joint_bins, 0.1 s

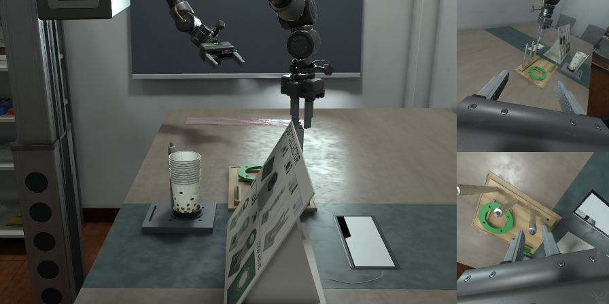R joints 85 2 -129 60 -53 14 -67, 601 -120 206, 0 0 -100, 66 -75 0, 32. L joints 53 74 -109 101 16 33 -127, 427 324 284, 40 -86 -31, -91 -42 2, 88. Torso joints 935. Base. Camera 352 -1556 625, 4 94 -33, 100 -4 -1

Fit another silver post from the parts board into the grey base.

125 128 133 125 125 125 124 74 128 128 128 129 128 128 128 204 127 128 128 128
